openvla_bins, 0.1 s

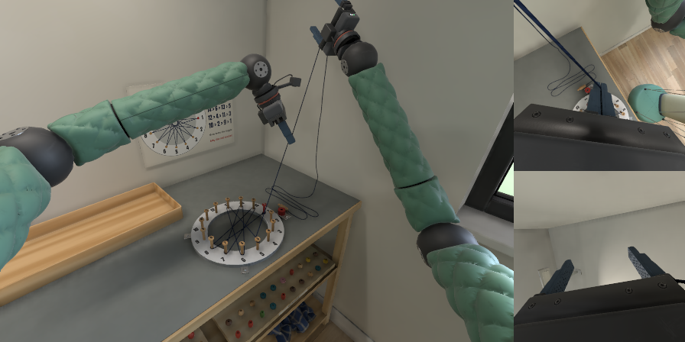R 192 -464 716, -35 -86 38, -25 47 85, 100. L 98 -93 715, 50 78 38, -6 47 -88, 0. Base. Head -6 28. Camera 548, 0 -88 -47

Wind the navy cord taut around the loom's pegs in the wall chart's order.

128 128 128 128 128 128 231 128 128 128 128 128 128 1 128 128 128 128 128
